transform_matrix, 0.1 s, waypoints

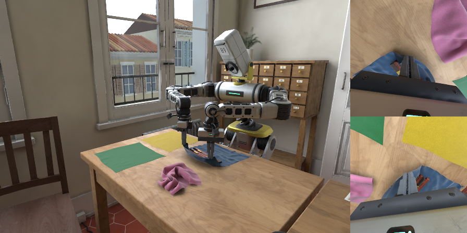R 493 -54 805, 0 0 -100, -84 -54 0, 2. L 531 146 805, 0 0 -100, 58 -81 0, 2. Base. Camera 1269 690 1210, -67 -70 -24, -72 69 -1
right matrix: 0.538 -0.843 0.003 0.493 -0.843 -0.538 0.004 -0.054 -0.002 -0.004 -1.000 0.805; gripper: 0.002
left matrix: 0.813 0.582 0.000 0.531 0.582 -0.813 -0.004 0.146 -0.002 0.003 -1.000 0.805; gripper: 0.002
base: 0.000 0.000 0.000

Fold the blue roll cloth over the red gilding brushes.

right matrix: 0.399 -0.917 -0.005 0.482 -0.917 -0.399 0.006 -0.052 -0.007 0.003 -1.000 0.807; gripper: 0.000
left matrix: 0.712 0.702 0.000 0.520 0.702 -0.712 -0.004 0.147 -0.002 0.003 -1.000 0.807; gripper: 0.000
